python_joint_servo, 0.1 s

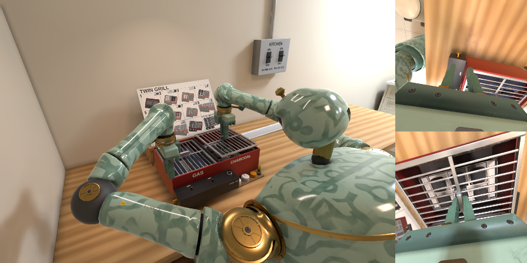R joints 115 7 -78 53 142 -137 10, 628 -66 165, -1 -1 -100, -100 0 1, 12. L joints 124 56 -84 110 158 -134 16, 473 268 177, 0 -1 -100, 100 -1 0, 28. Torso joints 193. Base. Camera -93 429 606, 81 -40 -43, -46 -89 -4
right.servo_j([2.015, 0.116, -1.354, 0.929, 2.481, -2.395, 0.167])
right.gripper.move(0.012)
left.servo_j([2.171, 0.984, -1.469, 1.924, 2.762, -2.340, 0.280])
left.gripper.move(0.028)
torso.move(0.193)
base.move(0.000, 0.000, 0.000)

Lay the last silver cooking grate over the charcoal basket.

right.servo_j([1.995, 0.123, -1.351, 0.950, 2.452, -2.375, 0.161])
right.gripper.move(0.000)
left.servo_j([2.171, 0.985, -1.469, 1.926, 2.762, -2.339, 0.280])
